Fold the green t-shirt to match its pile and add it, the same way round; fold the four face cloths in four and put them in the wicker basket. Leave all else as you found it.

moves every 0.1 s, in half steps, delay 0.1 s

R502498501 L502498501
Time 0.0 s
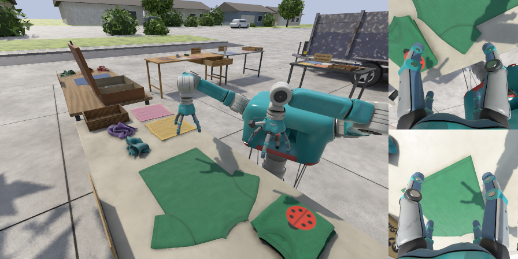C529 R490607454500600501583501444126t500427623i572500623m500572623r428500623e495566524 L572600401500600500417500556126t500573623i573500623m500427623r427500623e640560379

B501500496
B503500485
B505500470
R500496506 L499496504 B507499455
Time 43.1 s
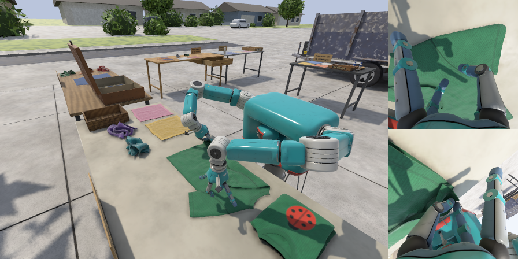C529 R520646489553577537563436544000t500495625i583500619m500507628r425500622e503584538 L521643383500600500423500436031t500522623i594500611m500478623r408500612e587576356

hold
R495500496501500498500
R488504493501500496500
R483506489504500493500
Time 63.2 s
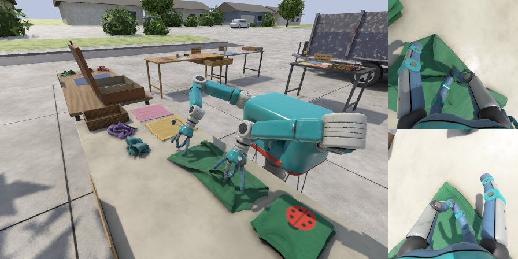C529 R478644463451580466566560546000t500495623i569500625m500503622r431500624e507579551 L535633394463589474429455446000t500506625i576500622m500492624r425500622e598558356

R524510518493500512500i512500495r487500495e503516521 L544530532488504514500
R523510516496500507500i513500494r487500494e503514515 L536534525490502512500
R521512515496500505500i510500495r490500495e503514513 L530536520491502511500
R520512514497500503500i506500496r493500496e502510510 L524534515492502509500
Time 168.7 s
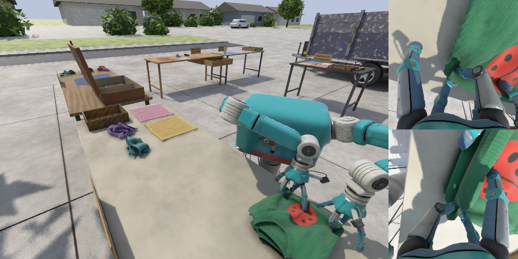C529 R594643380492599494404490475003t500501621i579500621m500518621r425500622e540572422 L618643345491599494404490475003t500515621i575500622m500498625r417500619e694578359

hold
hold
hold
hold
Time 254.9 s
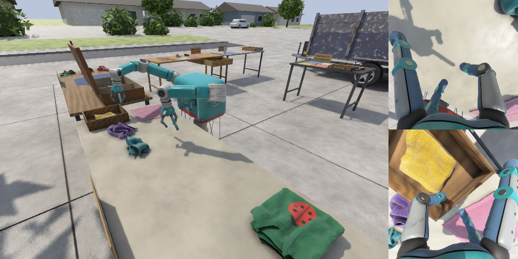C529 R350624594490599493582512555037t500475623i596500609m500525623r404500608e388568663 L461627502506600504417508444037t500525623i594500610m500475623r404500608e528571480

R536488544503502497500 L471494569499502502500
R536490544503502497500 L469494574e449484520
R538494545501502496500 L468496575500502503500
R539498546501502496500 L468498575499502504500
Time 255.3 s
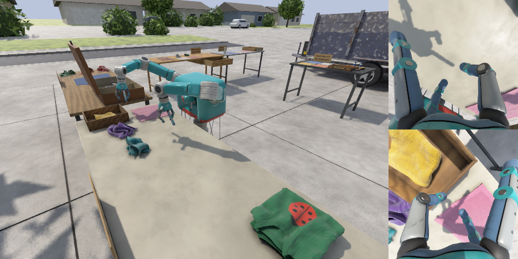C529 R358622603491599495583510554037t500475623i596500609m500525623r404500608e390566673 L455626517506600504417507445037t500525623i594500610m500475623r404500608e517569484

R539500546503502497500 L469498574
R541502548503502497500 L468496575499502502500
R541506550503502497500 L467498577499502502500
R541510550503502497500 L467502579
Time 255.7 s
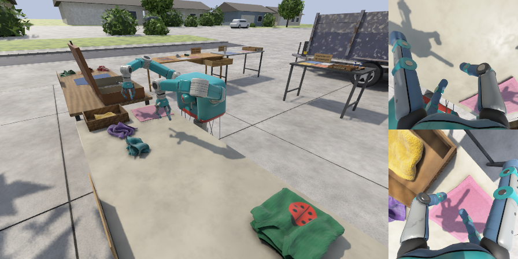C529 R367622613494600496585507553037t500475623i596500609m500525623r404500608e392565684 L447626533504600503416505446037t500525623i594500610m500475623r404500608e505567490

R541514550503502497500e518498547 L467504582499502504500
R540516549503502497500 L467504582
R541516548501502496500 L467506582
R538520545502502494500 L467508579499502502500
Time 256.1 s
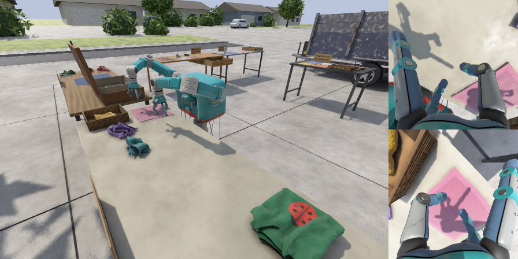C529 R376626624496600498585505552037t500475623i596500608m500525623r404500608e396565695 L440628551502600502415503448037t500525623i594500610m500475623r404500608e491566500

R536522541 L468512578e449500561
R536522538503500497500 L470514576499502504500
R534522534503500497500 L471516575
R531526529503502497500 L473518569
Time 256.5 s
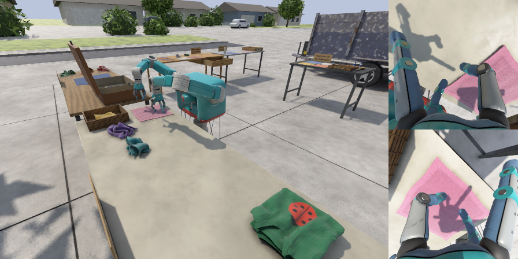C529 R384631633499600499586502551037t500475623i596500608m500525623r404500608e399568704 L433631568501600501414501449037t500525623i594500610m500475623r404500608e479567514

R528532526 L474520565499502502500
R526540522 L477522559
R523546519 L480526551
R517548514 L482538543500500503500
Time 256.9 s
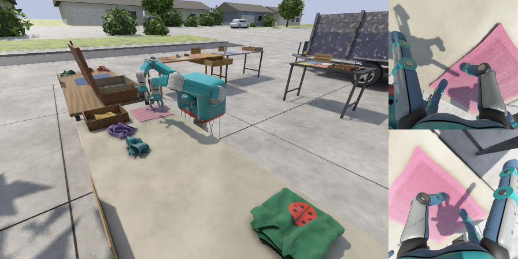C529 R390638639500600500586500550037t500475623i596500608m500525623r404500608e401571709 L427636583500600500414500450037t500525623i594500610m500475623r404500608e471570527

R512546510 L484550534
R508538506 L492550522
R506530502 L497544510
R503524500 L499534504
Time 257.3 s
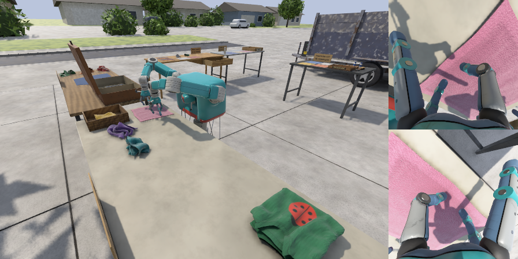C529 R393649641500600500586500550037t500475623i596500608m500525623r404500608e401573710 L423646590499600500414500449037t500525623i594500610m500475623r404500608e467576534

R502520501 L500526503
R500512500 L502518501
R500504500 L502508501
R500500500 L502502501
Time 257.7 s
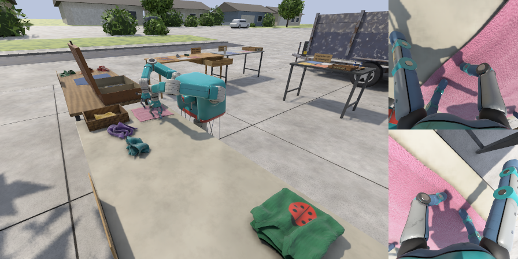C529 R393654641500600500586500550037t500475623i596500608m500525623r404500608e400575709 L423652591499600500414500450037t500525623i594500610m500475623r404500608e466580535

hold
R502498501
L501498498
hold
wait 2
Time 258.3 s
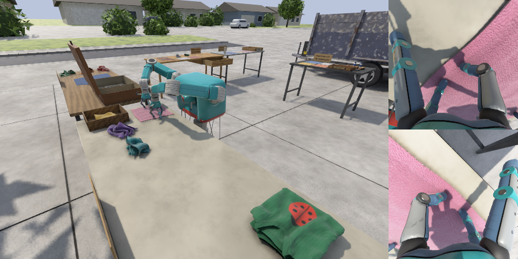C529 R393654641500600500586500550037t500475623i596500608m500525623r404500608e399575708 L423653590499600500414499450037t500525623i594500610m500475623r404500608e466580535

R500498500
hold
Lm500499500
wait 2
R502504501 L502500501
R502506501m500501500
R502504501 L502500501
hold
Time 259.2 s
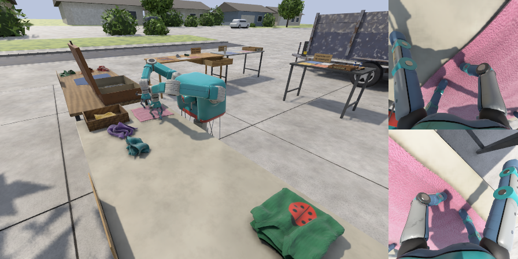C529 R393655641500600500586500550037t500475623i596500608m500525623r404500608e399575708 L423653591499600500414499450037t500525623i594500610m500475623r404500608e466580535

Lm500499500
hold
Rt500504500m500497500 Lt500496500m500503500
Rt500505500 Lt500495500m500504500
Rm500496501 Lt500495500
Rt500505500m500497501 Lt500495500m500504500
Rt500504500m500497501 Lt500495500m500504500
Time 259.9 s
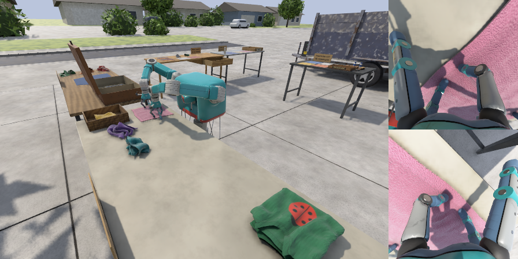C529 R393655641500600500586500550030t500479623i596500608m500523622r404500608e399575708 L423653591499600500414499450030t500521623i595500610m500478623r404500608e466580535

Rt500504500m500496500 Lt500495500m500504500
Rt500504500m500496500 Lt500495500m500504500
Rt500504500m500496500 Lt500495500m500504500
Rt500504501m500497501 Lt500495500m500504500
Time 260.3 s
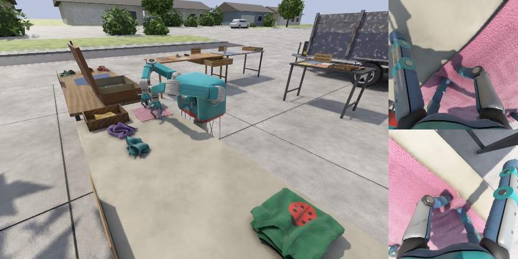C529 R393655641500600500586500551021t500484623i596500608m500518622r404500608e399575708 L423653591499600500414499450021t500516623i595500610m500482623r404500608e466580535

Rt500504501m500497501 Lt500495500m500504500
Rt500504500m500497501 Lt500495500m500504500
Rt500505500m500496501 Lt500495500m500504500
Rt500505500m500496500 Lt500495500m500505500
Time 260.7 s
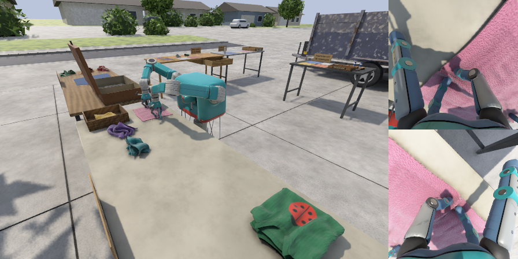C529 R393654641500600500586500551011t500489623i596500608m500514623r404500608e399575708 L423653591499600500414499450011t500510623i595500610m500486623r404500608e466580535

Rt500505500m500496500 Lt500494499m500505500
Rt500505500m500495500 Lt500494499m500506500
Rt500504498m500495498 Lt500493499m500507499
Rt500510494i496500503m500485492r502500502 Lt500497498m500504498
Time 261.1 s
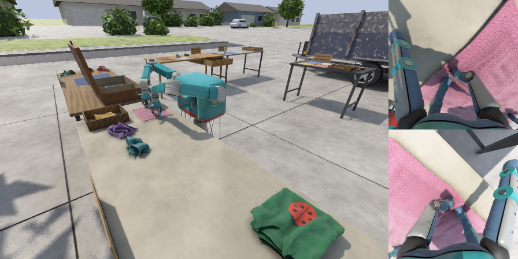C529 R393654641500600500586500551005t500493624i596500608m500512624r404500608e399575708 L423653591499600500414499450005t500506624i595500610m500488624r404500608e466580535

Rt500517489i495500504m500477485r504500504 Lt500490494i500500499m500514493r502500502
Rt500518489i495500504m500476485r505500504 L500502500t500483489i498500502m500523486r505500504
Rt500517489i495500504r505500504 Lt500480487i495500504m500527482
Ri495500504r505500504 Lt500481488i494500504r505500504
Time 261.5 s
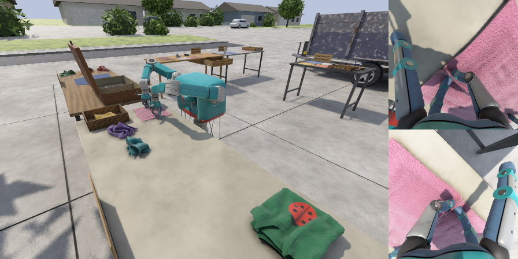C529 R393654641500600500586500551002t500495623i592500612m500510623r407500611e399575708 L423653591499600500414500449002t500504624i593500611m500489624r405500610e466580535

Ri494500504r505500504 Li494500504r505500504
Ri494500504r506500504 Li494500504r505500504
Ri494500504r506500504 Li494500504r506500504
Ri494500503r506500504 Li494500503r506500504
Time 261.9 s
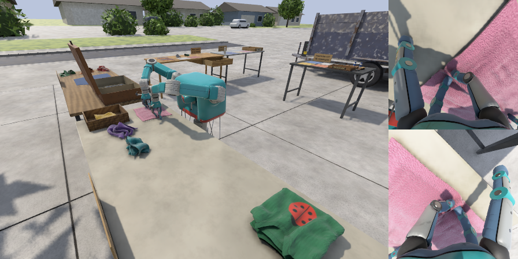C529 R393654641500600500586500551002t500495623i586500616m500510623r412500616e399575708 L423653591499600500414500450002t500504624i586500616m500489624r411500615e466580535

Ri494500503r506500503 Li495500503r506500504
Ri495500503r505500503 Li496500502r506500503
Ri495500502 Li495500502r504500502
Ri496500502r504500502 Li497500502
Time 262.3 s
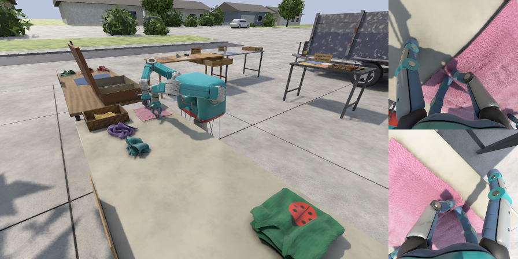C529 R393654641500600500586500551002t500495623i579500620m500510623r419500619e399575708 L423653591499600500414500450002t500504624i580500620m500489624r418500619e466580535

Rr503500501 Li497500501r503500502
Li498500501r504500502
Rr502500501 Lr503500501
Rr503500501 Lr501500500
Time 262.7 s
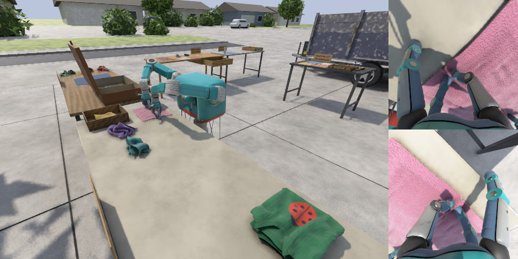C529 R393654641500600500586500551002t500495623i575500622m500510623r422500621e399575708 L423653591499600500414500450002t500504624i576500622m500489624r423500621e466580535

Lr502500500
Lr502500501
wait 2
R502500501 L500496500
R503496503 L500492500
R503488503 L502484501
R503478503 L503476503
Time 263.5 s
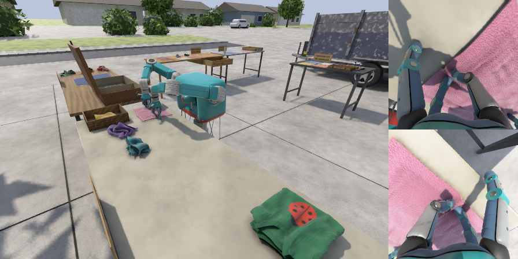C529 R393654641500600500586500550002t500495623i575500622m500510623r424500622e399575708 L423653590499600500414500449002t500504624i575500622m500489624r424500622e466580535

R503466503 L505466504
R505460504 L505458504
R507452504501500498500 L507450504500500497500
R510446503504498495500e510482503 L509444502502500494500
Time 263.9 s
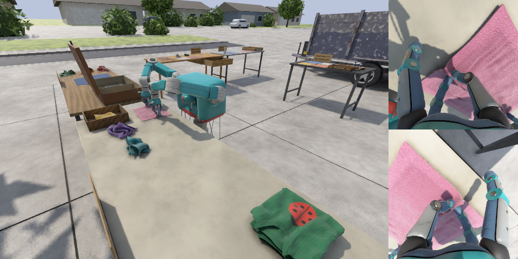C529 R393648641500600500586500550002t500495623i575500622m500510623r425500622e401574710 L424646591499600500414499450002t500504624i575500622m500489624r424500622e467576534

R512442502504498495500 L511442499505498494500
R514440499505498494500 L515440497505498494500
R518442497505498491500 L518442497504498493500
R521444494504498493500 L521446497505498491500
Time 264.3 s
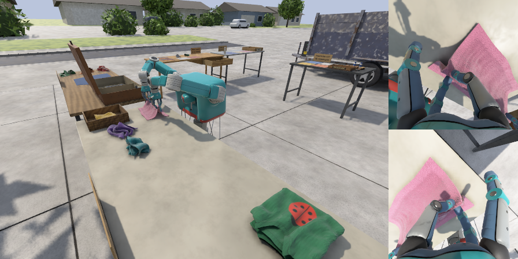C529 R396636641504600503586495551002t500495623i575500622m500510623r425500622e403570711 L426634591503600503414504449002t500504624i575500622m500489624r425500622e469571533

R522450492505498494500 L523452491506498492500
R525458489506498492500 L527458486506498492500
R530464480506498490500 L534464481505496491500
R533466473506498490500 L541466477505496491500
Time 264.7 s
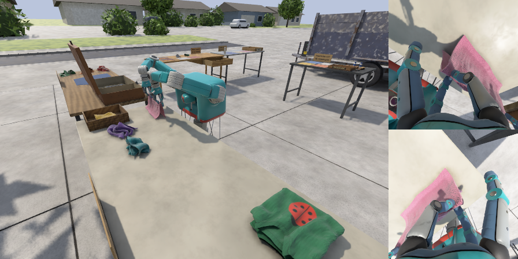C529 R401626640509599507584489552002t500495623i575500622m500510623r425500622e402567708 L431624589509599507415512448002t500503624i575500622m500489624r425500622e472567529

R540468468505498491500 L546472470505498491500
R544474464505496491500e487472453 L548478467506498490500
R544484464506496492500 L549486470505498491500
R544492466506498492500 L547492472505498491500
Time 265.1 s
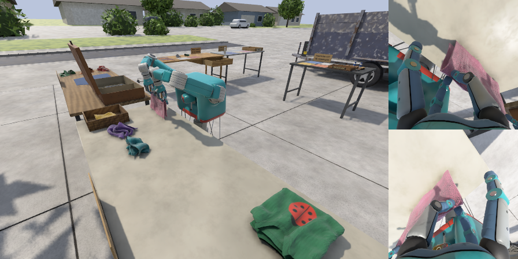C529 R409619633516598511582480554002t500495623i575500622m500510623r425500622e399562699 L441618583516598512418520447001t500503624i575500622m500489624r425500622e477565520

R544498469505498491500 L547498472505498491500
R541498469504498493500 L546498473504498493500
R539500473502500494500 L542500475502498494500
R535500477502500494500 L538500480502498494500
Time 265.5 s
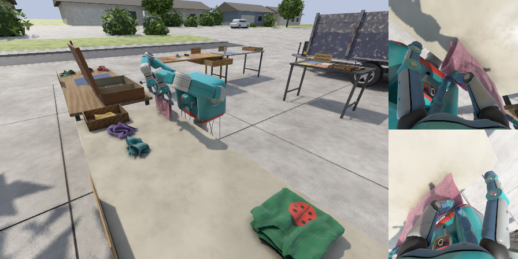C529 R418619626522596516580473554002t500495623i575500622m500510623r425500622e397559688 L451617577521596515420526446001t500503624i575500622m500489624r425500622e483565510

R528502482502498494500 L531500485502500494500
R523502485 L523502488503500497500
R516500490501500498500 L516502493501500498500
R509498495501500498500 L511498496
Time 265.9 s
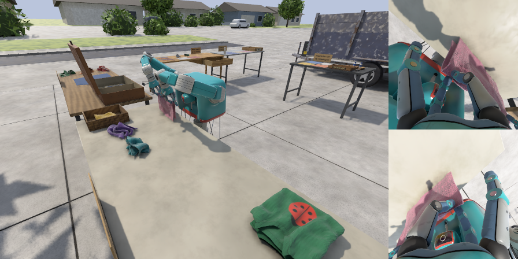C529 R424619621525595517579470554002t500495623i575500622m500510623r425500622e395558682 L458618573525595517421530446001t500503624i575500622m500489624r425500622e487566505

R504498498
hold
R502498501
hold
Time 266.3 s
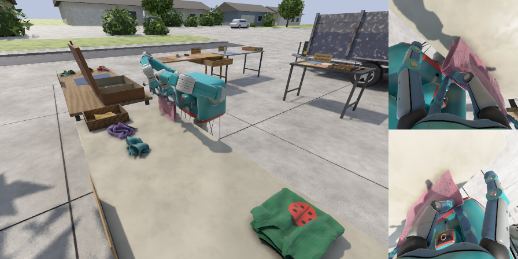C529 R425620620525595518578469554002t500495623i575500622m500510623r425500622e395557680 L459618572525595517421530446001t500503624i575500622m500489624r425500622e488566504

hold
hold
hold
hold
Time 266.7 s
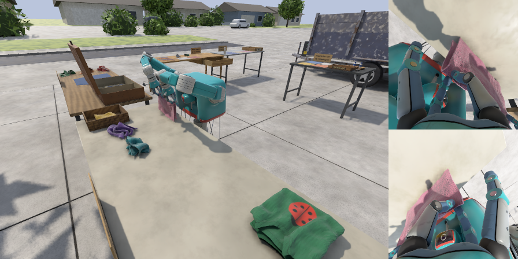C529 R425620620525595518578469554002t500495623i575500622m500510623r425500622e395557680 L459618572525595517421530446001t500503624i575500622m500489624r425500622e488566504

hold
R498500499 L498500499501500498500
R495502496501500498500 L495504496
R490508494504500495500 L491510492503500497500
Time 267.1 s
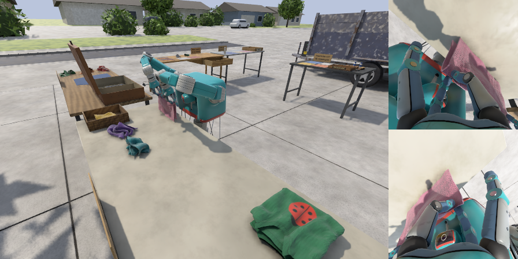C529 R425620620525595518578469554002t500495623i575500622m500510623r425500622e395557680 L458619572525595518422531446001t500503624i575500622m500489624r425500622e488566504

R483514489504500493500e494506485 L483514489505500494500
R477522484505500491500 L477522484505500491500
R473526480506500492500 L473528480506500490500
R470530480506500492500 L470530480508500491500
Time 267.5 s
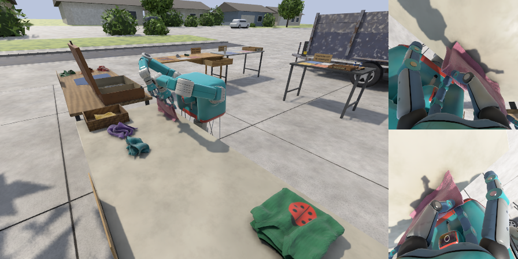C529 R421624617531593521576462552002t500495623i575500622m500511623r425500622e393559676 L454623569531593521423537448001t500503623i575500622m500488625r425500622e486571503

R468532479506500490500m500476484 L470530480506500492500
R468534479506500490500 L470532477505500491500
R468534479506500492500 L470534477505500491500
R470532480506500492500 L470534480506500492500
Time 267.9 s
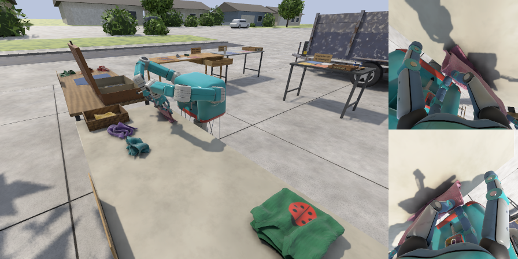C529 R414632612538589526573454550002t500495623i575500622m500511624r425500622e390565669 L447630564537589526426545450001t500503623i575500622m500488625r425500622e483579503

R471532478505500491500 L470534480506500492500
R471536478504500493500 L470536480504500493500
R471536481504500495500 L470534480504500495500
R471536481504500495500 L473534480504500495500
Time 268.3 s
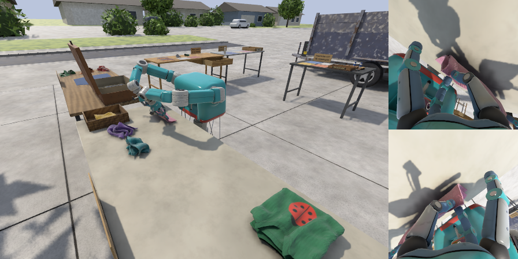C529 R407640608543585530570448548002t500496623i575500622m500511624r425500622e387571662 L440638559542586529429551452001t500503623i575500622m500488625r425500622e479586505

R473534480504500495500 L473536480504500495500
R471534481504500495500 L471534481504500495500
R473530482504500495500 L473528482504500495500
R477522484 L477522484501500496500
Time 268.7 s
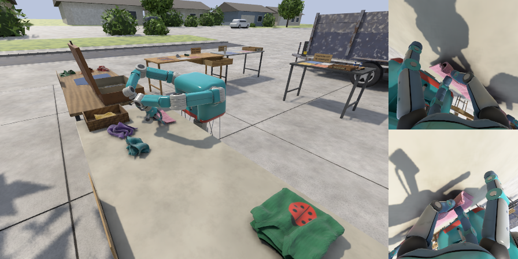C529 R401648603546582532568443547002t500496623i575500622m500511624r425500622e386578655 L434646555546583532431556454001t500503623i575500622m500488625r425500622e476593508

R482516487501500498500 L482516487500500497500
R488510493500500497500 L488510493501500498500
R494504495 L493506496
R497500497500500500500
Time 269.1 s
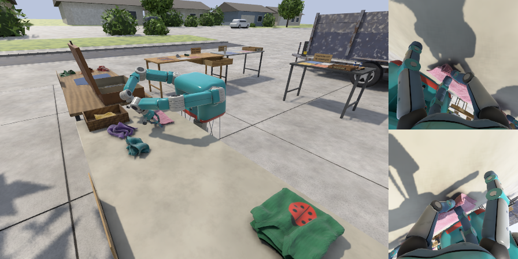C529 R397652601548581533567442546002t500496623i575500622m500511624r425500622e385583650 L430650552548581533433558454001t500503623i575500622m500488625r425500622e473597512

hold
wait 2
Rt500513491i502500499m500478485r498500499 Lt500486490i502500499m500525484r498500499
Rt500503496i510500495m500489492r490500495 Lt500497495i510500495m500514491r490500495
Rt500491500i512500494m500501498r487500493 L502496501501500498500t500510499i517500490m500500497r483500490
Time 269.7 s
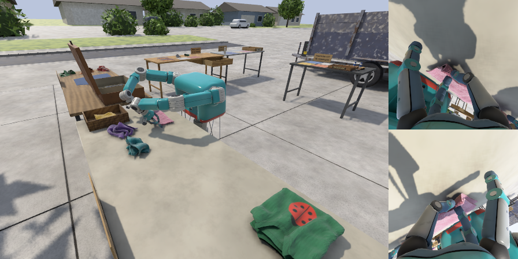C529 R396652600548581533567442546002t500496622i576500622m500511624r424500621e385583649 L430650552548582533433558454002t500503623i576500622m500488625r424500622e473597512

Rt500487501i514500491m500506500r484500490 Lt500514500i515500490m500494499r485500490
Rt500487501i510500493m500508500r487500491 Lt500513501i512500491m500492500r488500491
Rt500493501m500506501 Lt500508501
Rt500498500i505500496 Lt500502500i506500495m500497500r494500495
